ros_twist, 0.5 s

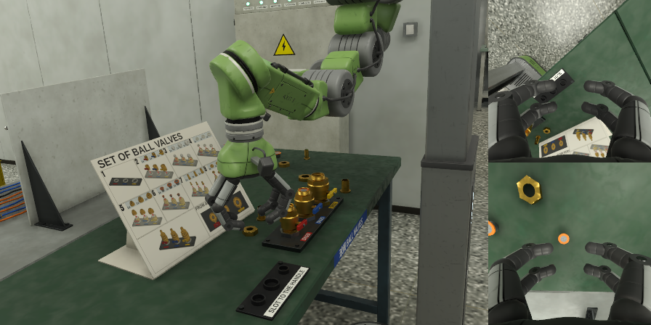R 583 -191 83, -2 1 -100, -6 100 1, 43, tips 19 -30 131, 18 29 131, -18 29 131, -18 -29 131. L 135 641 211, 0 0 -100, 67 74 0, 37, tips 19 27 130, 18 -26 131, -18 -26 130, -18 26 131. Base. Camera -209 1253 532, 47 -83 -29, -88 -47 -8

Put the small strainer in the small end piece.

right_twist: {linear: {x: 0.015, y: -0.013, z: -0.022}, angular: {x: -0.01, y: 0.00, z: 0.02}}
right_gripper: {position: 0.043}
right_thumb: {thumb_x: 0.000, thumb_y: 0.000, thumb_z: 0.000}
right_index: {index_x: 0.000, index_y: 0.000, index_z: 0.000}
right_middle: {middle_x: 0.000, middle_y: 0.000, middle_z: 0.000}
right_ring: {ring_x: 0.000, ring_y: 0.000, ring_z: 0.000}
left_twist: {linear: {x: -0.001, y: 0.001, z: 0.000}, angular: {x: 0.00, y: 0.00, z: 0.00}}
left_gripper: {position: 0.037}
left_thumb: {thumb_x: 0.000, thumb_y: 0.000, thumb_z: 0.000}
left_index: {index_x: 0.000, index_y: 0.000, index_z: 0.000}
left_middle: {middle_x: 0.000, middle_y: 0.000, middle_z: 0.000}
left_ring: {ring_x: 0.000, ring_y: 0.000, ring_z: 0.000}
cmd_vel: {linear: {x: 0.000, y: 0.000}, angular: {z: 0.000}}
